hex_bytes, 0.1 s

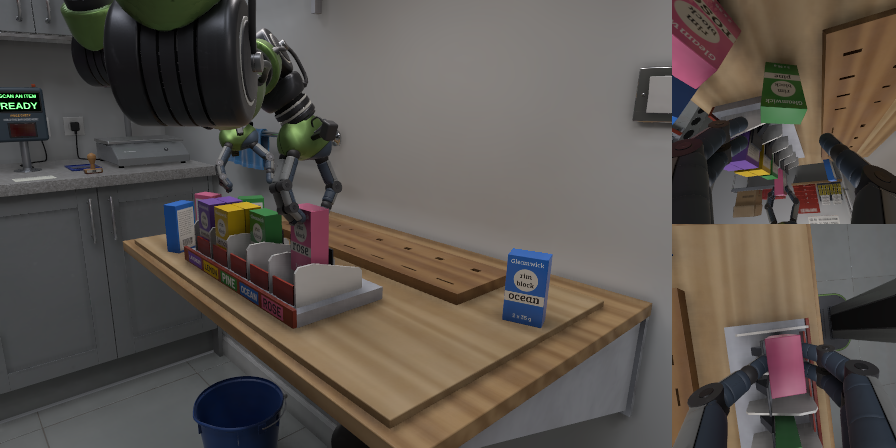R -41 173 732, 6 96 -29, -80 -12 -59, 29, tips 0 -23 145, 12 23 146, -12 23 147. L -199 184 1106, 26 84 -47, 94 -10 34, 78, tips 0 48 146, 12 -47 146, -12 -47 147. Base. Camera 338, 0 25 97, 100 0 0

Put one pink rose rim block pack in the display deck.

7E97E4852800800800E2B800800800800800800800800800800800800800800800600800800800800800800800800800800800800
